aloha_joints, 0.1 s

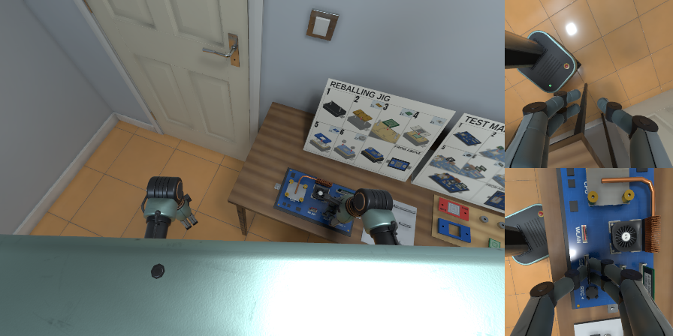R joints -19 12 99 20 -72 21, 337 -268 61, 14 14 -98, 93 -37 8, 0, tips 0 -9 144, 12 7 146, -12 6 146. L joints -18 -3 104 -4 -88 -140, 306 231 82, -3 3 -100, 77 64 -1, 24, tips 0 21 145, 12 -20 147, -12 -20 146. Torso joints 932. Base. Camera 112 2 872, 44 1 -90, 3 -100 0
[-0.311, -0.046, 1.815, -0.070, -1.537, -2.452, 0.19, 0.000, 0.021, 0.145, 0.012, -0.020, 0.147, -0.012, -0.020, 0.146, -0.326, 0.211, 1.727, 0.343, -1.252, 0.371, 0.00, 0.000, -0.009, 0.144, 0.012, 0.007, 0.146, -0.012, 0.006, 0.146, 0.932, 0.000, 0.000, 0.000]

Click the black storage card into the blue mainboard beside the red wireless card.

[-0.310, -0.047, 1.816, -0.072, -1.538, -2.452, 0.19, 0.000, 0.021, 0.145, 0.012, -0.020, 0.147, -0.012, -0.020, 0.147, -0.330, 0.209, 1.720, 0.340, -1.247, 0.369, 0.00, 0.000, 0.003, 0.139, 0.012, -0.005, 0.141, -0.012, -0.007, 0.139, 0.931, 0.000, 0.000, 0.000]
